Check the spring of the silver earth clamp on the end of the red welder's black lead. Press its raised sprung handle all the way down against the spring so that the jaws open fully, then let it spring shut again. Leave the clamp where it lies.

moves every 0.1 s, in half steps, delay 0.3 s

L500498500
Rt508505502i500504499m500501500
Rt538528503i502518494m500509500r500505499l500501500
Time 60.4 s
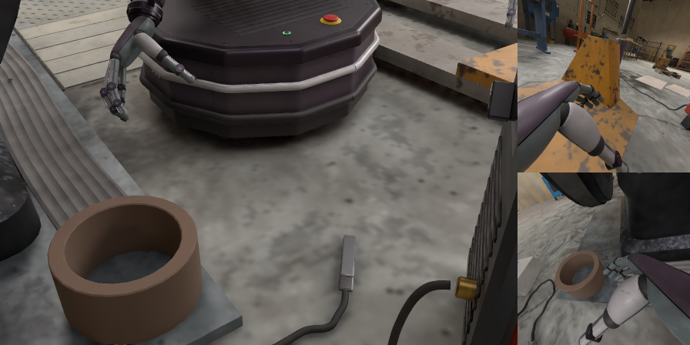C535 R453621481549565441414525456114t515476637i521609641m504609641r487610636l472611618e459509474 L653620560513562422401516496114t515524637i521391641m504391641r487390636l472389618e633503607

Rt565565490i503529487m500533495r498518496l497506496
Rt559595465i505539476m500541490r497533489l494513491
Rt514604447i503525483m500544478r495539480l490521483
Rt481575457i502512489m500525483l490521481
Rt475539477i501506493m500510491r498512490l494509491
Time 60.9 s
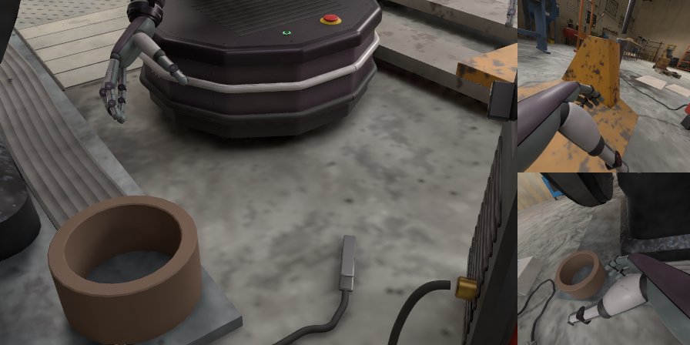C535 R453621481549565441414525456105t559506639i523628634m504625640r487618635l471611618e459509474 L653620560513562422401516496114t515524637i521391641m504391641r487390636l472389618e633503607

Rt490511492i499499501m500499501r499505495l497503496
Rt496492507i492474520m500471518r500490509l499499501
Rt492474515i487427534m500405517r503436526l502472515
Rt480458514i491410523m502383476r508386497l510422507
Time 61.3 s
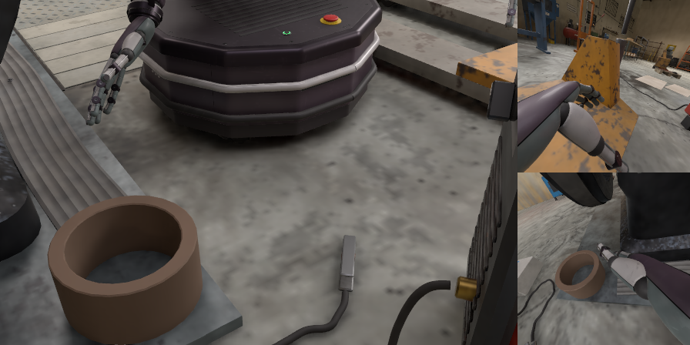C535 R453621481548565441414525456032t569614584i526655615m504667620r482657615l460632602e459509474 L653620560513562422401516496114t515524637i521391641m504391641r487390636l472389618e633503607

Rt466449500i499423503m503413443r508397446l516408468
Rt469460492i501466496r504448438l514440446
Rt480476493i500490498r501491463l507483459
Rt491491495i500497499m500499497r501500489
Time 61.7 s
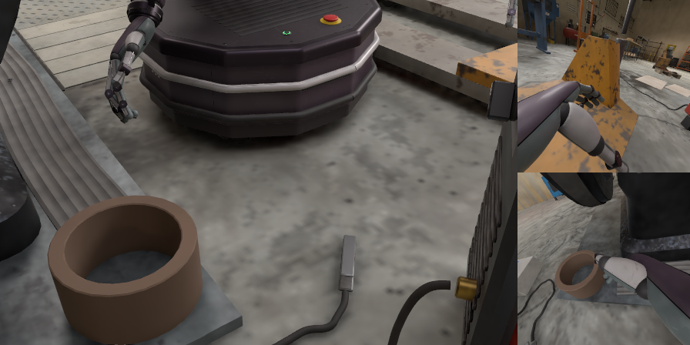C535 R453621481549565441414525456000t555590598i514585647m503568633r487584637l463590621e459509474 L653620560513562422401516496114t515524637i521391641m504391641r487390636l472389618e633503607

Rt496495498i500496499m500499497r500500495l501501494
R510504493497496503500i500496498l500501496
R528514481494490507500i500496499m500499497r500500499
R553528467490480514500t499499500i501496499m500500497
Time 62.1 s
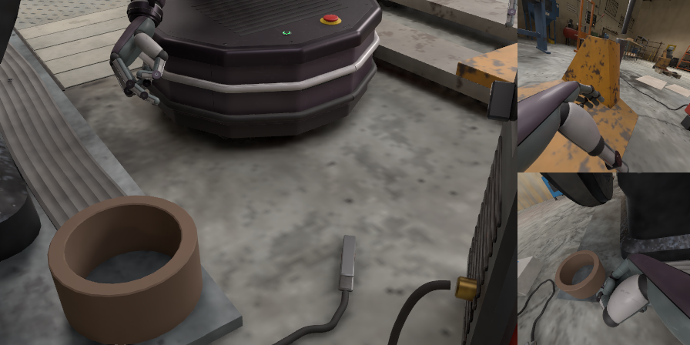C535 R453621481548565441414525456000t524550590i515549643m506535586r491532572l478530567e459509474 L653620560513562422401516496114t515524637i521391641m504391641r487390636l472389618e633503607

R575540455488472520500
R588548446487468523500
R595550442485466525500m500501499
R595550442484466527500e588540512
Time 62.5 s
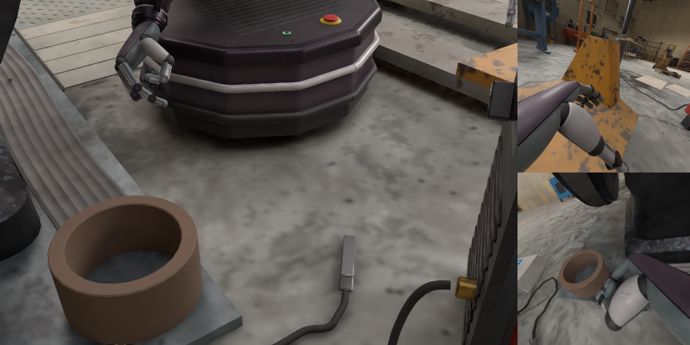C535 R457623478549565442415521451000t522547589i515544641m507534582r491532570l478531563e463511474 L653620560513562422401516496114t515524637i521391641m504391641r487390636l472389618e633503607

R595550442484466527500
R595550442485466525500
R595550442485466525500
R595550442485466525500
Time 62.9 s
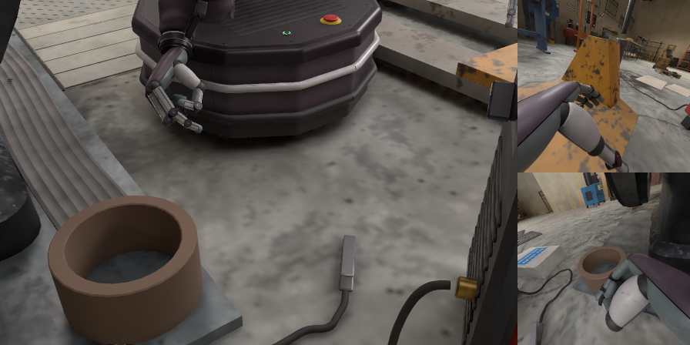C535 R472632469551567446425504434000t522547589i516542641m507535580r491532570l478531563e476518475 L653620560513562422401516496114t515524637i521391641m504391641r487390636l472389618e633503607

R596550440485466525500
R596550440485466525500
R595550442484466527500
R595550442484466527500
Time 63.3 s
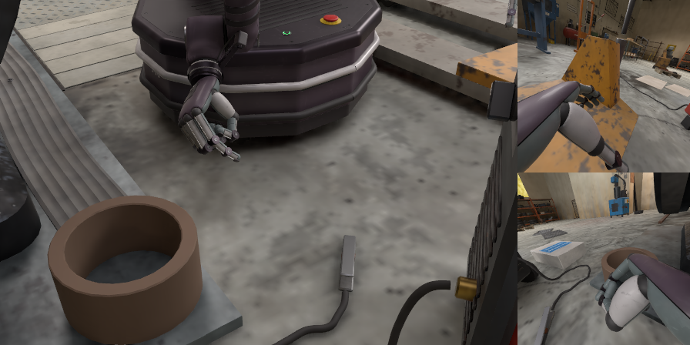C535 R489641459551570450441487421000t522547589i516542641m507535580r491532570l478531563e489525478 L653620560513562422401516496114t515524637i521391641m504391641r487390636l472389618e633503607

R595550442484466527500
R587544448487468523500
R573536456488474520500e537534529
R550522470492482512500
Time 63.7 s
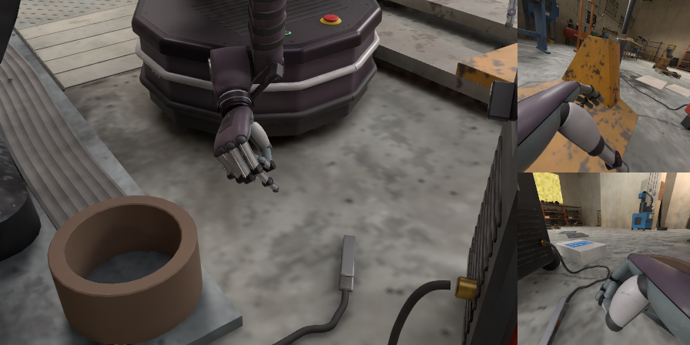C535 R505650449550574454461471412000t522547589i516542641m507535580r491532570l478531563e499532483 L653620560513562422401516496114t515524637i521391641m504391641r487390636l472389618e633503607

R525512484
hold
hold
hold
